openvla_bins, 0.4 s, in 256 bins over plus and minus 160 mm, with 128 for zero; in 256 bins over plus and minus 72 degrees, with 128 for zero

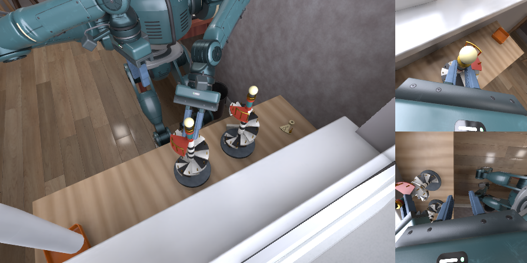R -160 -151 560, 1 57 82, -69 -59 42, 37. L -19 5 539, -20 96 20, -96 -23 17, 18. Base. Camera 677, -1 -57 -82

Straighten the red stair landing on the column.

128 128 128 128 128 128 85 127 128 128 128 111 103 0 128 128 128
